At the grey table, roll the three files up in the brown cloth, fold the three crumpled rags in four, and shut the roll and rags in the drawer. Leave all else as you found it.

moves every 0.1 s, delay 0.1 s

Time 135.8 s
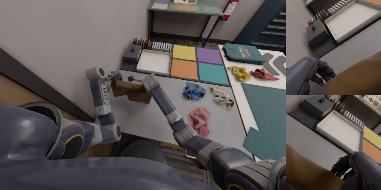C558 R504641352490599502521500598046t515512624i521573625m504574625r487567622l472568610e547624269 L455641363510599498479500402048t515488624i521424626m504425626r487433622l472430609e457630275 E512558

hold
hold
hold
hold
hold
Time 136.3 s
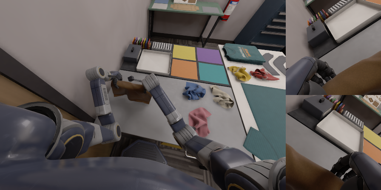C558 R504641352490599502521500598046t515512624i521573625m504574625r487567622l472568610e547624269 L455641363510599498479500402048t515487624i521424626m504425626r487433622l472430609e457630275 E512558

hold
hold
hold
hold
hold
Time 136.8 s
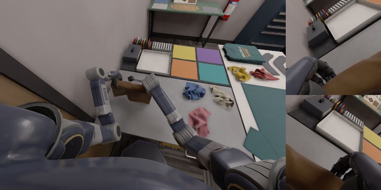C558 R504641352490599502521500598046t515512624i521573625m504574625r487567622l472568610e547624269 L455641363510599498479500402048t515487624i521424626m504425626r487433622l472430609e457630275 E512558

hold
hold
hold
hold
hold
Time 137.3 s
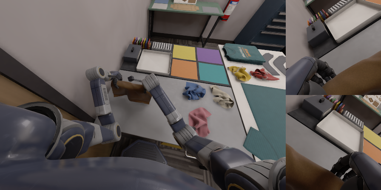C558 R504641352490599502521500598046t515512624i521573625m504574625r487567622l472568610e547624269 L455641363510599498479500402048t515487624i521424626m504425626r487433622l472430609e457630275 E512558

hold
hold
hold
hold
hold
